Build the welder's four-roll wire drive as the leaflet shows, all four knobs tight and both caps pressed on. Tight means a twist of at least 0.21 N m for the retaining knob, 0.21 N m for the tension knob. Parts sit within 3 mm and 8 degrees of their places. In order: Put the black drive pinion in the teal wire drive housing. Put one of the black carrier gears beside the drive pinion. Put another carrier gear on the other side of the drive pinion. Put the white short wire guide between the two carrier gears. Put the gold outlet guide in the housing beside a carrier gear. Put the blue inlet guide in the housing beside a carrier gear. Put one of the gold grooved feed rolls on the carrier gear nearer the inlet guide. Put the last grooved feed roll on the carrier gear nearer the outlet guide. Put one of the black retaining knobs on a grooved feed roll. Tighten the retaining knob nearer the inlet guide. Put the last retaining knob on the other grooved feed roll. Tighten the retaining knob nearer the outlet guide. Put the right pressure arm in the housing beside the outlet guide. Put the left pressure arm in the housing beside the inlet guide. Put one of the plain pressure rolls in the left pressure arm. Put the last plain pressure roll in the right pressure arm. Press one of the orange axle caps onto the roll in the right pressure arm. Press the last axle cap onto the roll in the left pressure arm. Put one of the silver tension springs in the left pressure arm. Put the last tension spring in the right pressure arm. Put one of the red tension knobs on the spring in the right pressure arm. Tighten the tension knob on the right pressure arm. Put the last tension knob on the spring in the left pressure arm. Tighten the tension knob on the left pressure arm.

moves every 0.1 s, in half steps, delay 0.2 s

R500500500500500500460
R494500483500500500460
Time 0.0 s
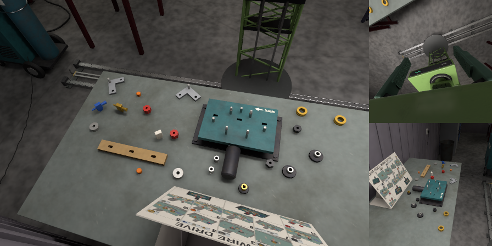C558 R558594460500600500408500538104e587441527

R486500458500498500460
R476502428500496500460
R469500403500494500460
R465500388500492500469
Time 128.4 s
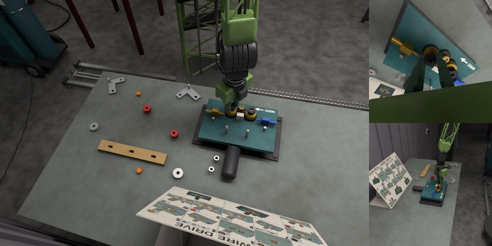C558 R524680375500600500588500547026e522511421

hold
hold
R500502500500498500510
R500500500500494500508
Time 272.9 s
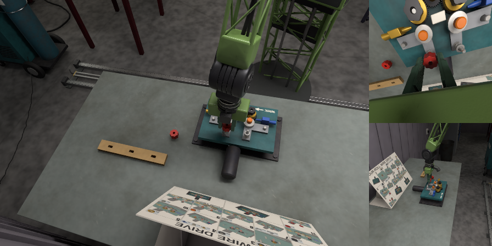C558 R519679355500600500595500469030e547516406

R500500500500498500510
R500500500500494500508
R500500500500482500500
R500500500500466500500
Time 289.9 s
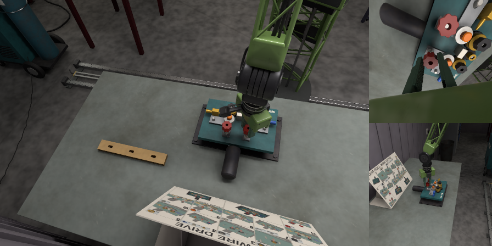C558 R535678350500600500478500598031e558514402

R500502502500582500500
R500502500500582500500
R500502500500580500500
R500502500500580500500
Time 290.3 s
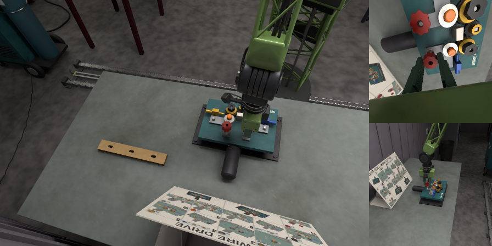C558 R535678350500600500539500592031e558514402

R500502500500580500500
R500502500500580500500
R500502500500582500500
R500502500500582500500
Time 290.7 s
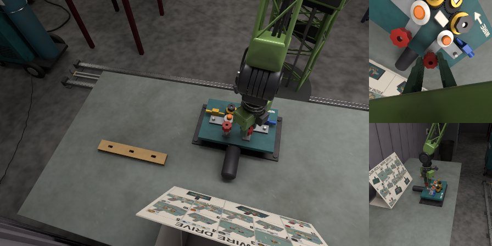C558 R535678350500600500585500553031e558514402

R500502500500580500500
R500502500500580500500
R500502500500568500500
R498502500500536500500
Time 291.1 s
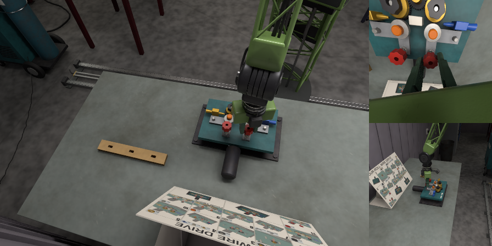C558 R535678350500600500600500493031e558514402

hold
hold
R500502500500498500510
R500502500500494500507
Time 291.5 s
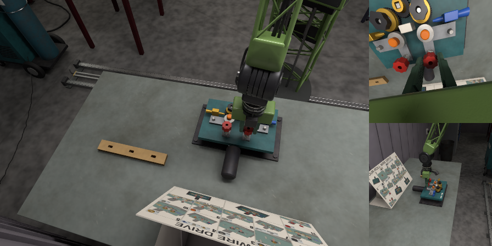C558 R535678350500600500597500477031e558514402

R498500500500482500500
R500498500500466500500
R500500500500444500500
R500500498500428500500
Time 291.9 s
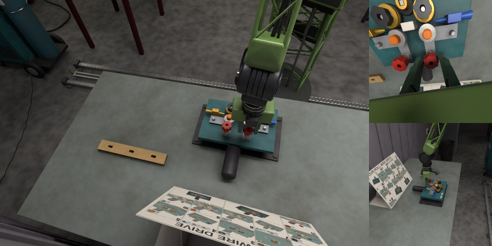C558 R535678350500600500600500491038e558514402

R500500500500424500500
R500500500500422500500
R500500500500422500500
R500500500500422500500
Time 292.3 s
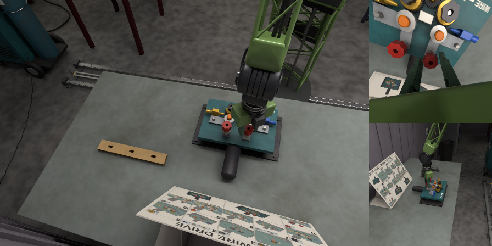C558 R535678350500600500588500547038e558514402

R500500500500422500500
R500500500500422500500
R500500500500422500500
R500500500500422500500
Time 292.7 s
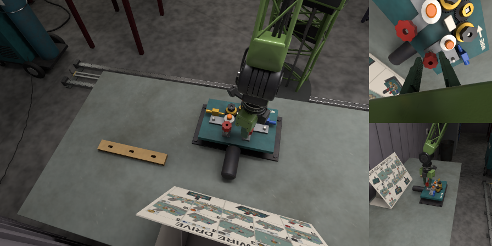C558 R535678350500600500545500589038e558514402

R500500500500422500500
R500500500500424500500
R500500500500424500500
R500500500500422500500
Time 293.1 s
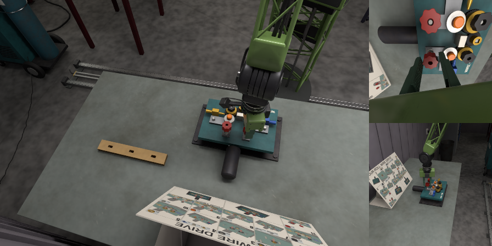C558 R535678350499600500487500599038e558514402

R500500500500422500500
R500500500500422500500
R500500500502422500500
R500500500502422500500
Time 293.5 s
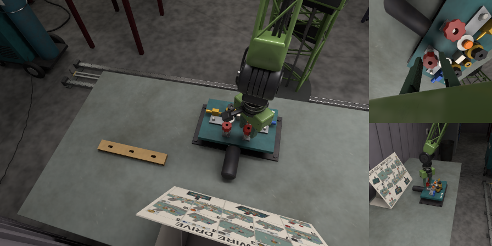C558 R535678350500600499432500574038e558514402

R500500500500422500500
R500500500500422500500
R500500500500422500500
R500500500500422500500
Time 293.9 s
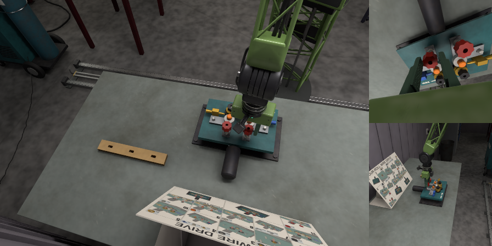C558 R535678350500600500402500522038e558514402

R500500500500422500500
R500500500500422500500
R500500500500422500500
R500500500500424500500
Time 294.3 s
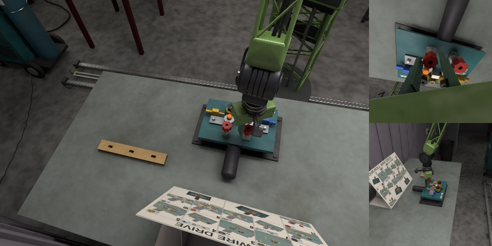C558 R535678350500600500408500462038e558514402

R500500500500424500500
R500500500502422500500
R500500500502422500500
R500502500500422500500
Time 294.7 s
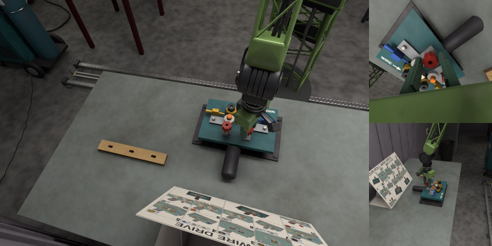C558 R535678350500600500445500416038e558514402

R500500500500422500500
R500500500500422500500
R500500500500422500500
R500500500500422500500
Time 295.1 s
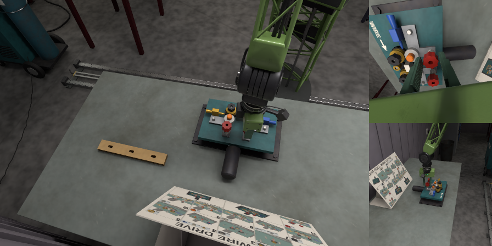C558 R535678350500600500503500400038e558514402

R500500500500422500500
R500500500500422500500
R500500500500422500500
R500500500500432500500
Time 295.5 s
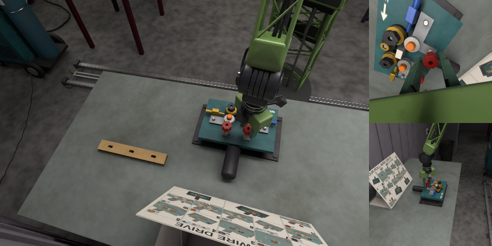C558 R535678350500600500560500420038e558514402

R500500500500464500500
R500500500500490500500
hold
hold
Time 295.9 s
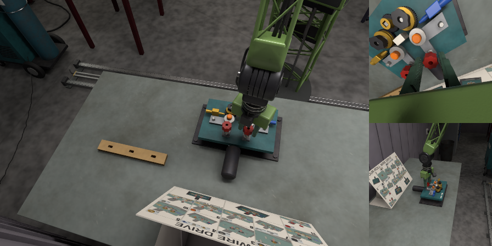C558 R535678350499600500582500443038e558514402

R500500500500502498482
R500500500500504498500
R498500500500510500500
R500500500500522500500
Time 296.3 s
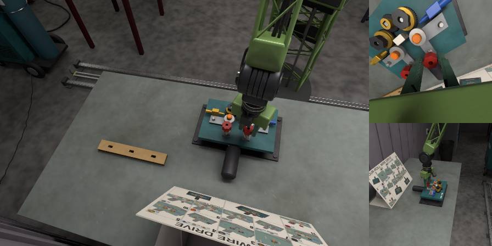C558 R535678350500600500581500442032e558514402

R500500500500546500500
R498500500500568500500
R498500500500578500500
R498500500500580500500
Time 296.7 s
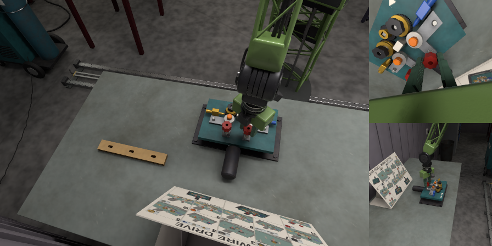C558 R535678350500600500557500418031e558514402

R500500500500580500500
R498500500500578500500
R498500502500578500500
R498500502500580500500
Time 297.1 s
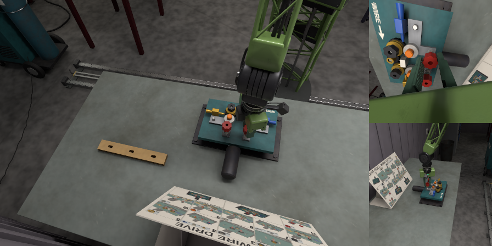C558 R535678350500600500499500400031e558514402

R498500502500580500500
R500500502502578500500
R500500502502578500500
R498500502500578500500
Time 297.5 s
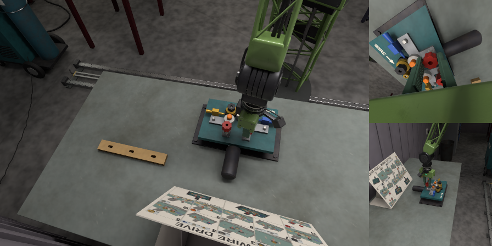C558 R535678350500600500442500419031e558514402

R498500502502580500500
R498500502502580500500
R500500502500578500500
R500500502500578500500
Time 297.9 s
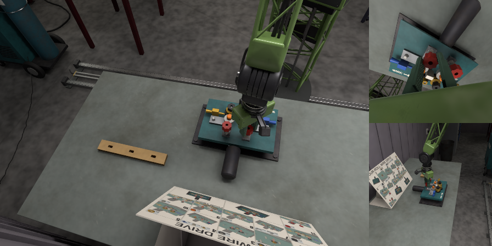C558 R535678350500600500405500468031e558514402

R500500502502580500500
R500500502502580500500
R500500502500578500500
R500500502500578500500
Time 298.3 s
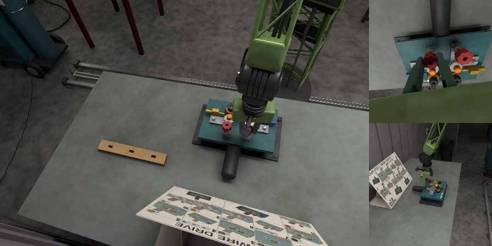C558 R535678350500600500404500528031e558514402

R500500502500580498500
R500500502500580500500
R500500502500578500500
R500500502500578498500
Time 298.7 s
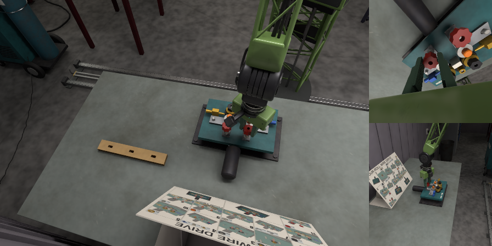C558 R535678350500600500438500578031e558514402

R500500502500578500500
R500500502500578500500
R500500502500580498500
R500500502500580500500
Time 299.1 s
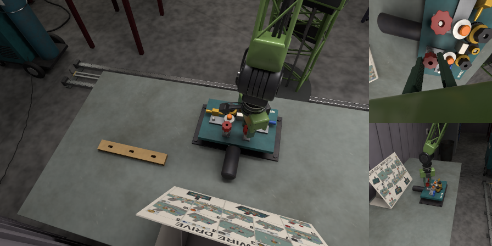C558 R535678350500600500494500600031e558514402

R500500502500578500500
R500500500500578498500
R500500500500580500500
R500500500500580500500
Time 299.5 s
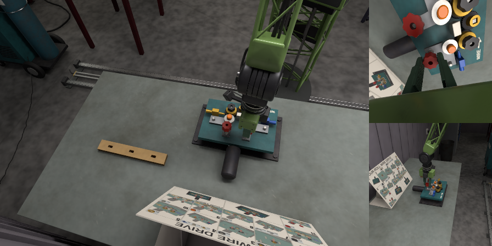C558 R535678350500600500553500585031e558514402

R500500500500578500500
R500500500500578500500
R500500500500578500500
R500500500500578500500
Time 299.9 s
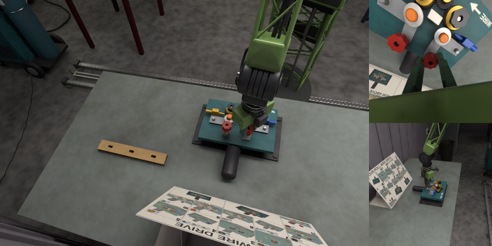C558 R535678350500600500592500539031e558514402

R500500500500580500500
R500500500500570500500
R500500500500538500500
hold
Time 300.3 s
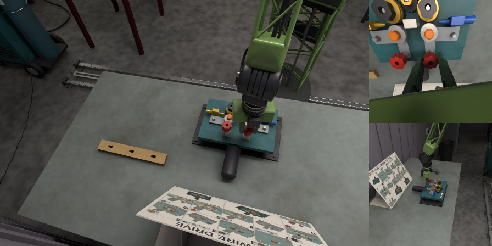C558 R535678350500600500598500481031e558514402

hold
R498500500500498500510
R498500500500496500507
R500500500500482500500
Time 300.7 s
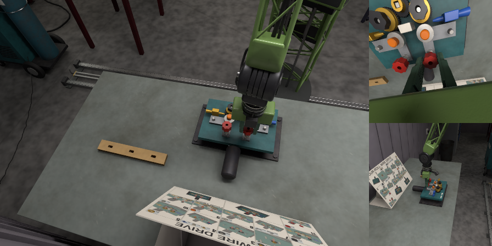C558 R535678350500600500597500478032e558514402

R502500500500464500500
R500500500500446500500
R500500500500430500500
R500500500500422500500
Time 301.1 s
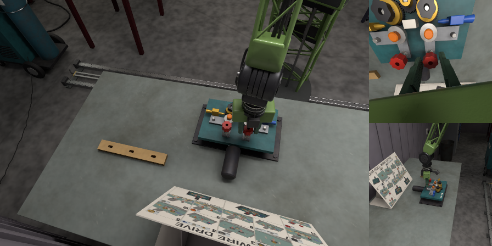C558 R535678350500600500600500504038e558514402

R500500500500422500500
R500500500500422500500
R500500500500422500500
R500500500500422500500
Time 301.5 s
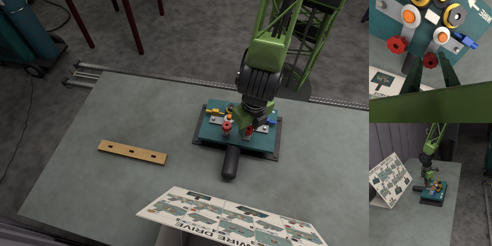C558 R535678350500600500580500560038e558514402

R500500500500422500500
R500500500500422500500
R500500500500424500500
R500500500500424500500
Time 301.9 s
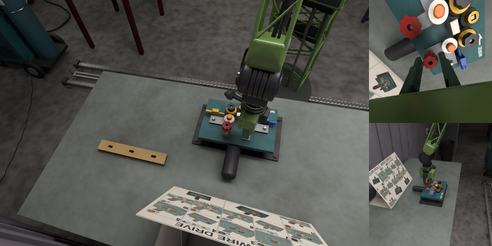C558 R535678350500600500531500595038e558514402

R500500500500422500500
R500500500500422500500
R500500500500422500500
R500500500500422500500
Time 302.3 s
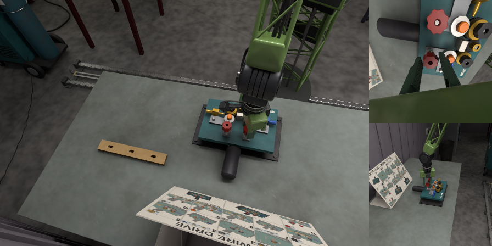C558 R535678350500600500472500596038e558514402

R500500500500422500500
R500500500500422500500
R500500500500422500500
R500500500500422500500
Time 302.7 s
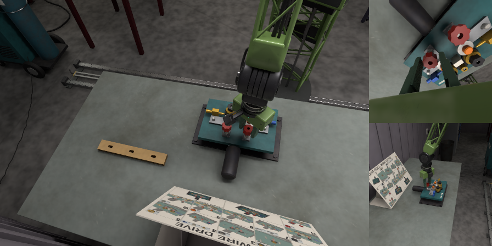C558 R535678350500600500422500563038e558514402

R500500500500422500500
R500500500500422500500
R500500500500422500500
R500500500500422500500
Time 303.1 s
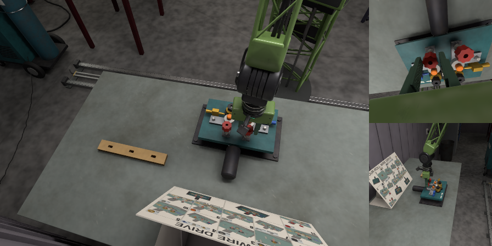C558 R535678350500600499400500507038e558514402

R500500500500422500500
R500500500500422500500
R500500500500422500500
R500500500500424500500
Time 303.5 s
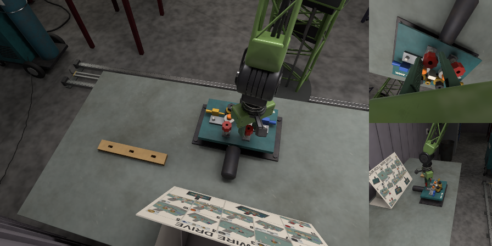C558 R535678350500600500414500449038e558514402

R500500500500424500500
R500500500500422500500
R500500500500422502500
R500500500500422502500
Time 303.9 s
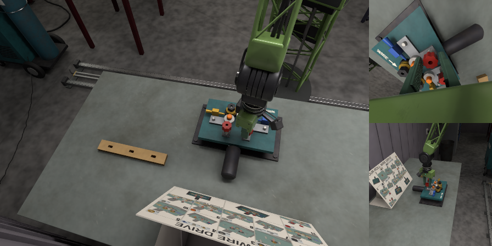C558 R535678350501600500458500409038e558514402

R500500500500422500500
R498500500500422500500
R500500500500422500500
R502500500500422500500
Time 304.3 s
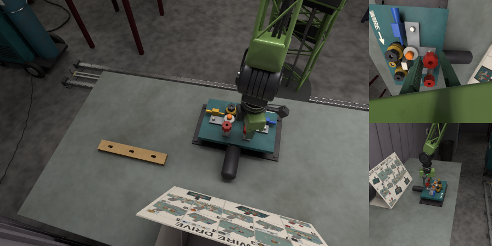C558 R535678350500600500518500402038e558514402

R500500500500422500500
R498500500500422500500
R500500500500432500500
R500500500500464500500
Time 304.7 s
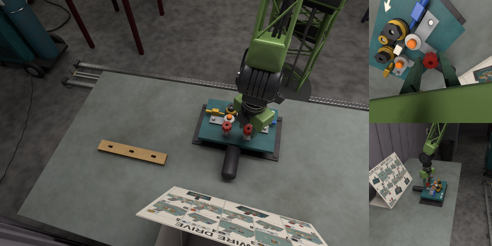C558 R535678350500600500571500430038e558514402

R500500500500490500500
hold
hold
R500500500500502500481
